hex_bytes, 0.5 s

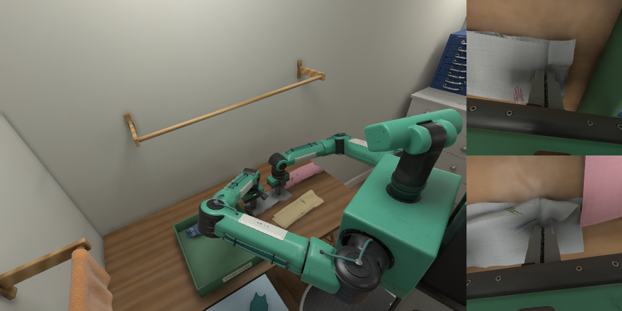R 123 930 878, -1 100 0, 88 1 47, 2. L -16 930 796, 0 100 1, -89 0 -46, 2. Base. Camera 1730, -8 60 80, 99 13 0

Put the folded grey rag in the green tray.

8007FF7728007DF7FFFDC8027FF77881B80281EF83800800800
